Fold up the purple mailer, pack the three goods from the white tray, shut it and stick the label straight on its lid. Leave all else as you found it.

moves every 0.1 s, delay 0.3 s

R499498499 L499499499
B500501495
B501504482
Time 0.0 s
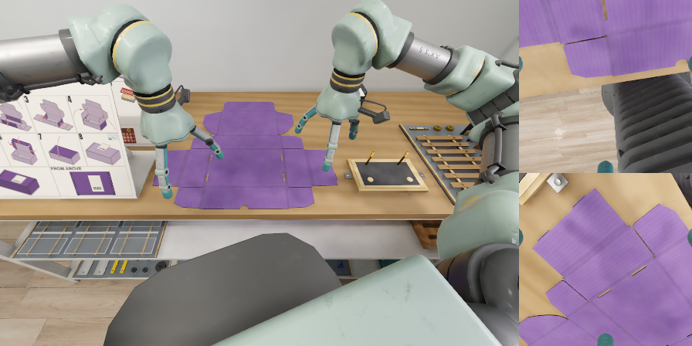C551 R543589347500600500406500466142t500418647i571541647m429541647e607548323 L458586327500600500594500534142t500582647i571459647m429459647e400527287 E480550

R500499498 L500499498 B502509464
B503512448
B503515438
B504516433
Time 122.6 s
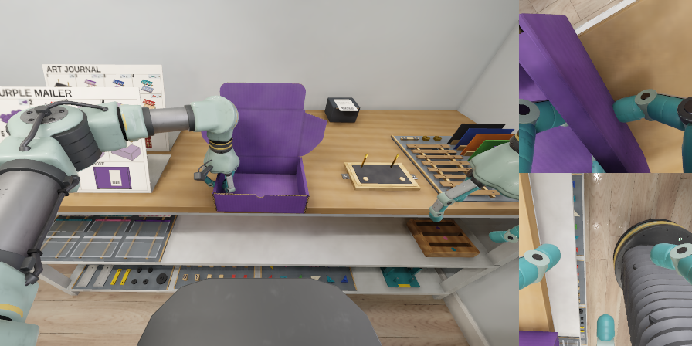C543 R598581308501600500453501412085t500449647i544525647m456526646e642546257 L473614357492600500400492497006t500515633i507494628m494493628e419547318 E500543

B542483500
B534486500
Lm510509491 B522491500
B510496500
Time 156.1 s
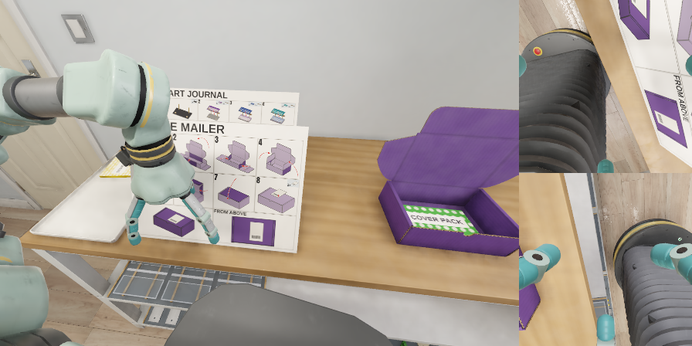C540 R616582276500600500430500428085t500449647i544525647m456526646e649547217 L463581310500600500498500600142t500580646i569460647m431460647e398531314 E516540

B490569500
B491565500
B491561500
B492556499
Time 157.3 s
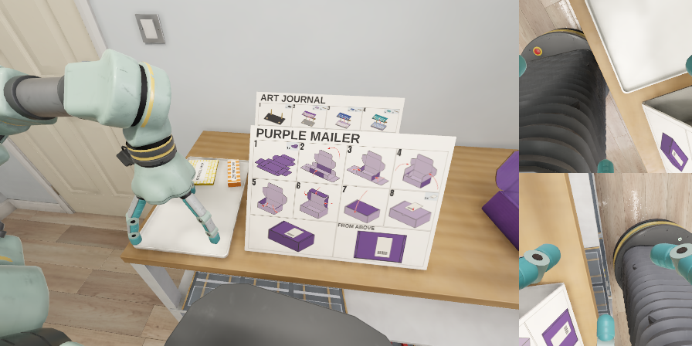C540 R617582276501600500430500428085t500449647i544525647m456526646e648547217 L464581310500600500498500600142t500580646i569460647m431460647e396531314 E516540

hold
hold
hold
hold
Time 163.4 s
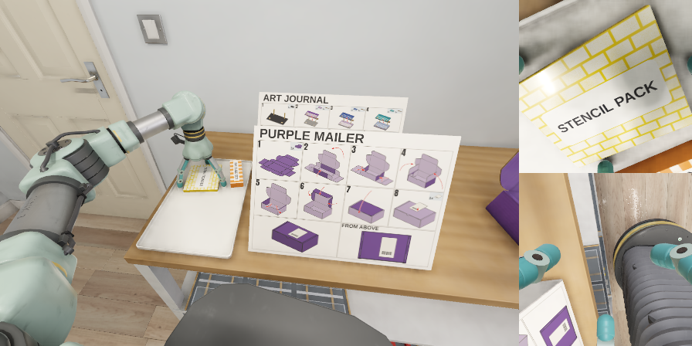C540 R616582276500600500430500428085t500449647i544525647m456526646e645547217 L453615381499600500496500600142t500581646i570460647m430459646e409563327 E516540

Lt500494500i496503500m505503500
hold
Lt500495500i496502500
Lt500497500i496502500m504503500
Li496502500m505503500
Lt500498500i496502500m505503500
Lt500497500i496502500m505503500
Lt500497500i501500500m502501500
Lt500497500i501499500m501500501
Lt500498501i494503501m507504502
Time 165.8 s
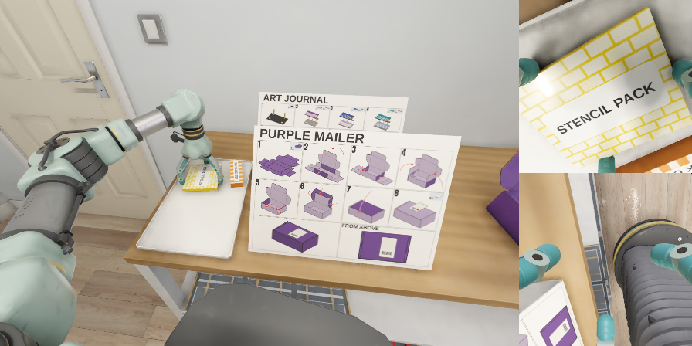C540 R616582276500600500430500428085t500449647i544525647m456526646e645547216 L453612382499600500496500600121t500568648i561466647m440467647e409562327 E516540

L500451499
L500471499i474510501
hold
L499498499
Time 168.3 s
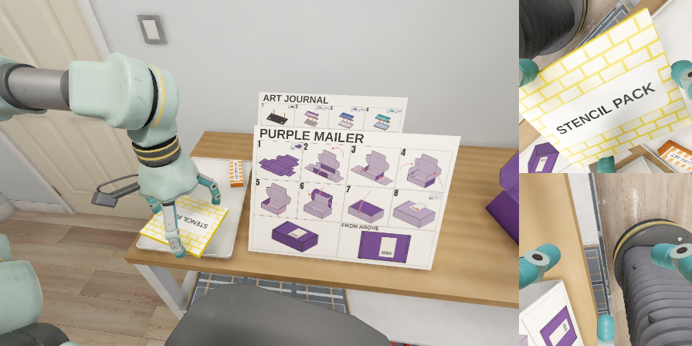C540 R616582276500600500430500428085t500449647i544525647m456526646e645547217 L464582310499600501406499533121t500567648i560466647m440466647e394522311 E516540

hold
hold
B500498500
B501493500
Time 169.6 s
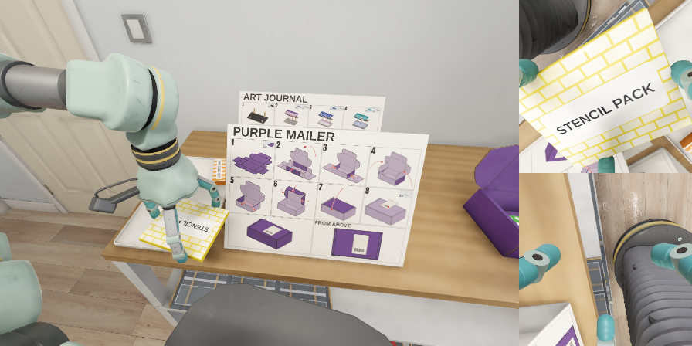C540 R617582276501600500430500428085t500449647i544525647m456526646e646547217 L465582309500600500405500531121t500567648i560465647m440466647e396522311 E516540

B510432500
B510430500
B511428500
B511427501
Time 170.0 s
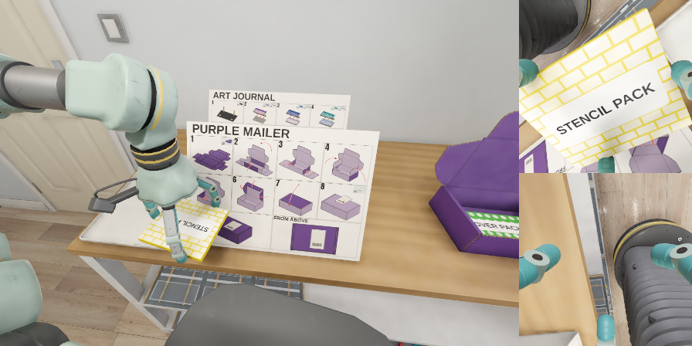C540 R616582276501600500430500428085t500449647i544525647m456526646e646547217 L465582309500600500405500531121t500567648i560465647m440466647e395522311 E516540

B511428501
B510430500
Lt499487501i472510502m529510501 B510432500
Lt499487501 B509435500
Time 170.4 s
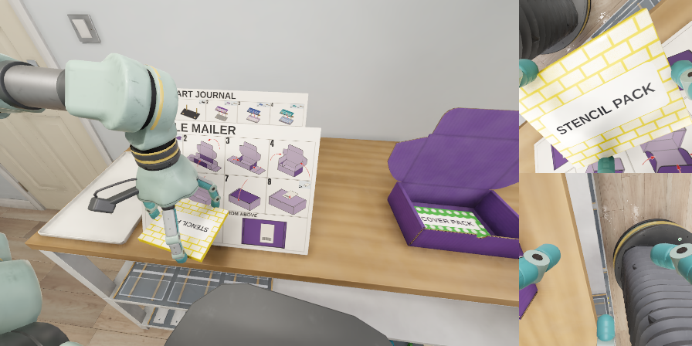C540 R616582276500600500430500428085t500449647i544525647m456526646e646547217 L465582309500600500405500531121t500567648i560465647m440466647e395522311 E516540

Lt499488501 B509439500
Lt499488501i471511501m529511501 B508444500
B508450500
B507456500
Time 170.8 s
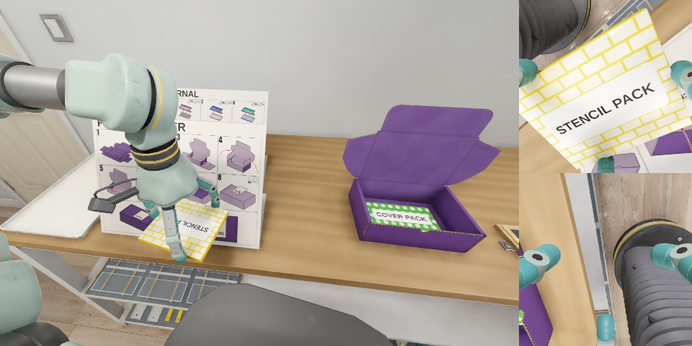C540 R616582276500600500430500428085t500449647i544525647m456526646e645547217 L465582309499600500405499531121t500567648i561465647m441466647e394522311 E516540

Lt499488501 B505463500
Lt499488501 B504470501
Lt499488501 B503478500
Lt499488501 B502486500
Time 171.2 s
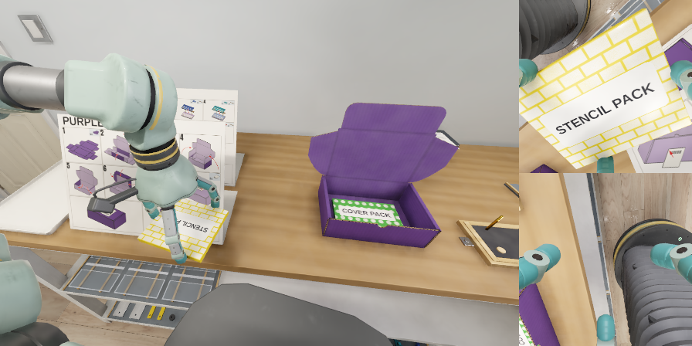C540 R616582276500600500430500428085t500449647i544525647m456526646e646547217 L464582309499600500405499531121t500567648i561465647m441466647e395522310 E516540

Lt499488501i471510501 B501494500
Lt499488501
Lt499489501
Lt499489501m528511501
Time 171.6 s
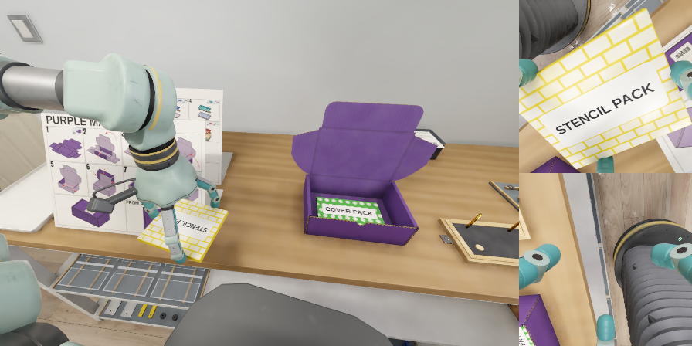C540 R616582276500600500430500428085t500449647i544525647m456526646e644547217 L464582309499600500405499531121t500567648i561465647m441466647e393522311 E516540

Lt499489501
Lt499489501
Lt499489501
Lt499489501
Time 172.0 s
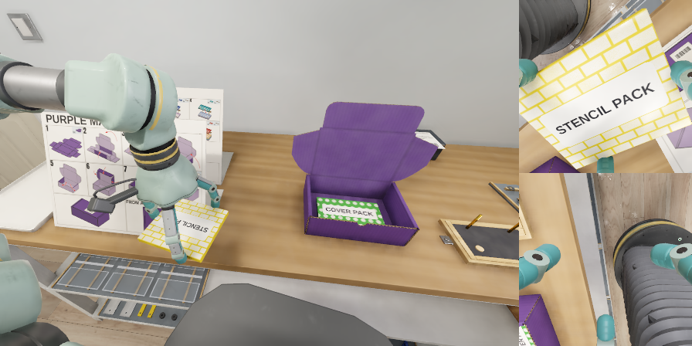C540 R616582276500600500430500428085t500449647i544525647m456526646e646547217 L465582309500600500405500531121t500567648i561465647m441466647e395522311 E516540

Lt499489501
Lt499489501
Lt499489501
Lt499489501
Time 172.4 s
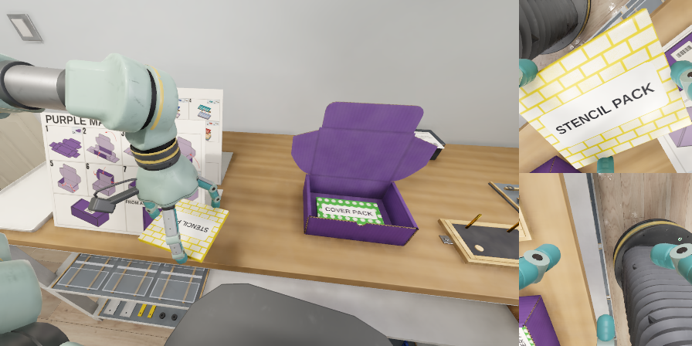C540 R616582276500600500430500428085t500449647i544525647m456526646e645547217 L465582309499600500405500531121t500567648i561465647m441466647e395522311 E516540

L502499499t499489501
L519500500500499500500t499489501m529512501
L540501502500497500500t499489501
L557502503500496500500t499489501
L563503503500496500500t499489501m528511501
L564503502500496499500t499489501
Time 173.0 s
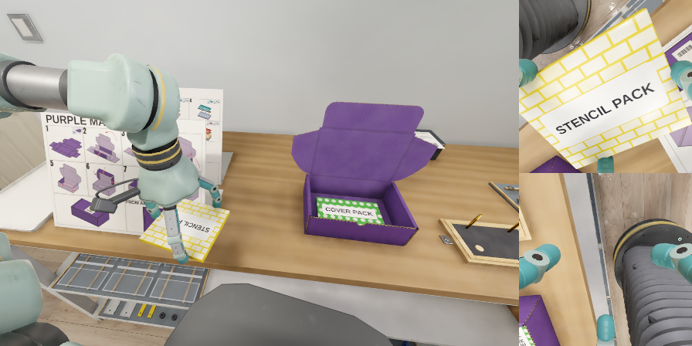C540 R616582276500600500430500428085t500449647i544525647m456526646e646547217 L467582309500600500405500531121t500567648i561465647m441466647e397521312 E516540

L562503503500496499500t499489501
L560503509500496499500t499489501m529511501
L559503516500496499500t499489501
L557503522501497499500t499490501
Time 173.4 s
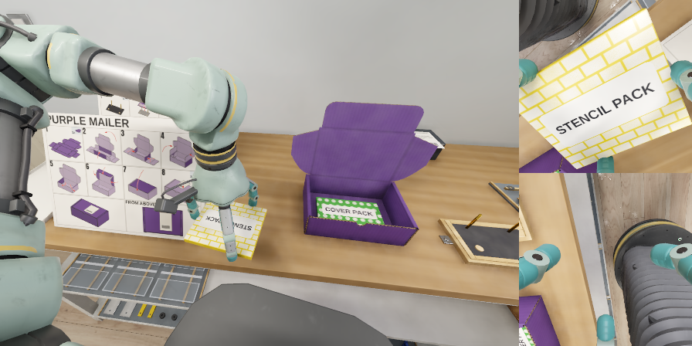C540 R616582276500600500430500428085t500449647i544525647m456526646e645547217 L487583310499600500403499526121t500567648i561465647m441466647e419515322 E516540

L556503526501497499500t499490501
L555503528t498490501
L555503528500498499500t498490501i470509501
L555503528500498499500t498490501
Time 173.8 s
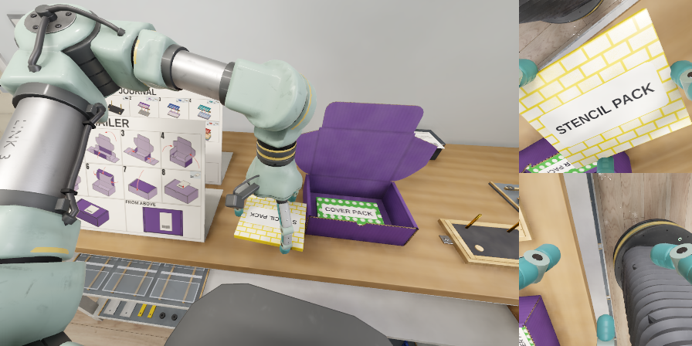C540 R616582276500600500430500428085t500449647i544525647m456526646e645547217 L512585317499600500402499521121t500567648i561465647m441466647e446515328 E516540

L554503528501498499500t498490501m528511501
L554503529501498499500t498490501
L554502529501498499500t498490501
L555502529501497499500t498490501i471510501
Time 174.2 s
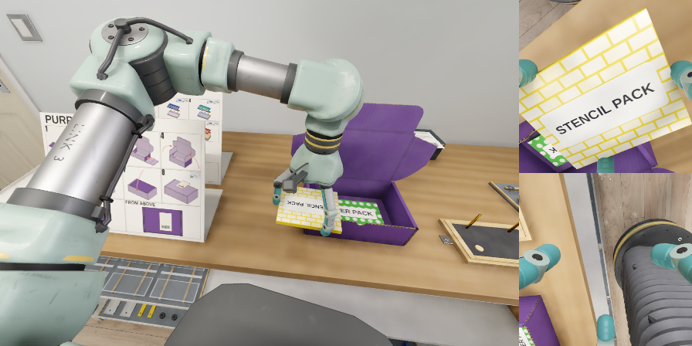C540 R616582276500600500430500428085t500449647i544525647m456526646e645547217 L530586325499600499402499519121t500567648i560465647m440466647e460518329 E516540

L553504528t498490501
L543514522501498499500t498490501
L530526515t498490501
L515536508t498490501
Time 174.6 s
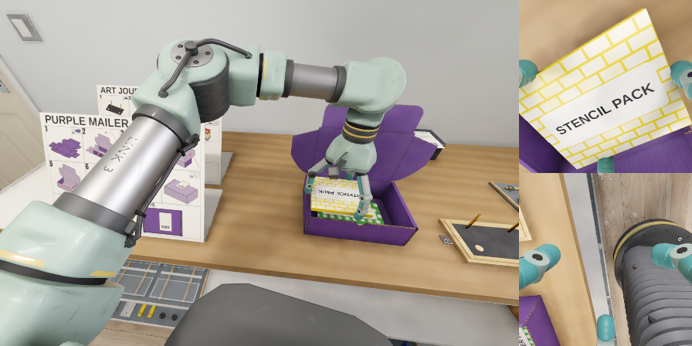C540 R616582276500600500430500428085t500449647i544525647m456526646e645547217 L552588337499600499401499515121t500567648i560465647m440466647e486526325 E516540

L504540505t498490501m529510501
L499538501t498490501
L498533500t498490501
L498526499t498490501
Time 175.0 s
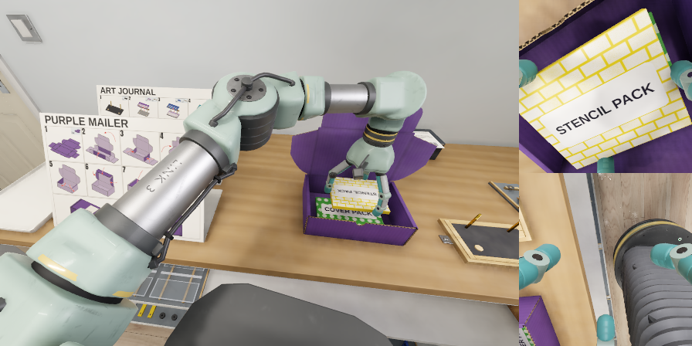C540 R616582276500600500430500428085t500449647i544525647m456526646e644546217 L563596342499600499401499514121t500567648i560465647m440466647e495534323 E516540

L498519499t498490501
L498511499t498490501
Lt498490501i470510501
Lt498490501
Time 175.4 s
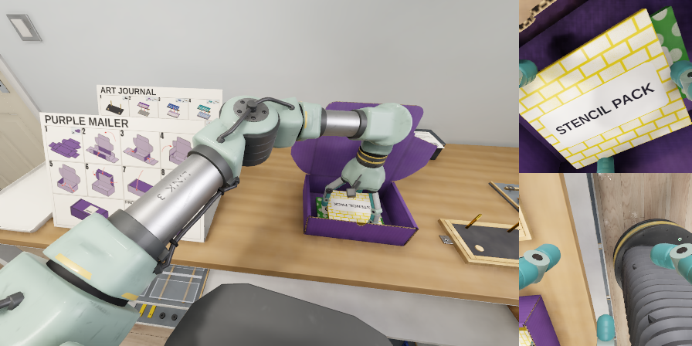C540 R616582276500600500430500428085t500449647i544525647m456526646e645546217 L563610343500600500401500514121t500567648i560465647m440466647e495544324 E516540

Lt498490501
Lt498490501
Lt499492501i477509502m523509502
Lt499497500i491503501m509503501
Lt500501500i501500500m499500500
Lt500502500i502499500m498499500
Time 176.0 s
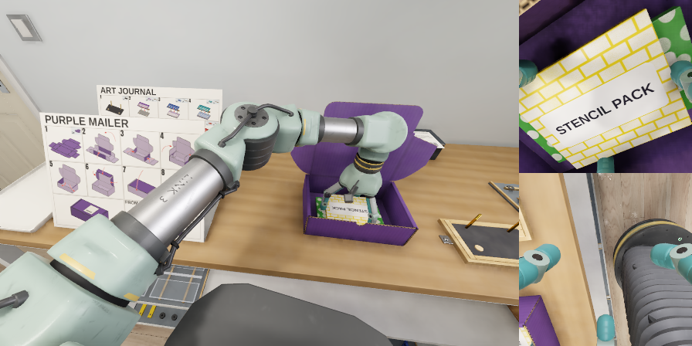C540 R616582276500600500430500428085t500449647i544525647m456526646e645546217 L563612343500600500401500514123t500568648i561464647m440465646e495544325 E516540

Lt500503500i502498500m498498500
Lt500504500i503498500m497498500
Lt500506499i503498500m497498500
Li501500500
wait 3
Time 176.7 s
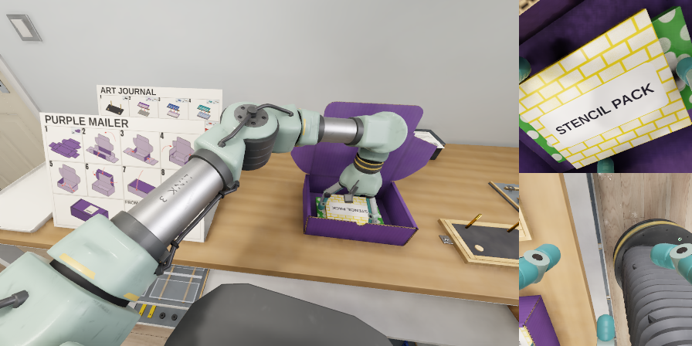C540 R616582276500600500430500428085t500449647i544525647m456526646e645546217 L563612343500600500401500514134t500574647i566461647m435463646e495544325 E516540

hold
hold
Li501500500
hold
L498498500
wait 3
L499476499
L499453499
L499435499
L495435497500501500500m499500500
